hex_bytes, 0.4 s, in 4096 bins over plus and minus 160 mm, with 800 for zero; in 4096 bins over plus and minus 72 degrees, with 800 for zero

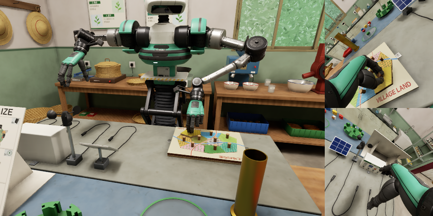R -393 181 848, 0 100 -1, -42 0 -91, 96, tips 15 -12 123, 21 106 124, 4 106 125, -13 107 122, -28 104 102. L 131 401 792, -1 100 -4, 22 5 97, 5, tips 15 -36 124, 24 -55 126, 6 -59 125, -10 -41 63, -21 -40 57. Base. Camera 445, 0 35 94, 100 1 0

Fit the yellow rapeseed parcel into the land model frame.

8008008008008008000008008008008008008008008008008008008008008008007FB80A85F800800800FBB800800800800800800800800800800800800800800800800800800
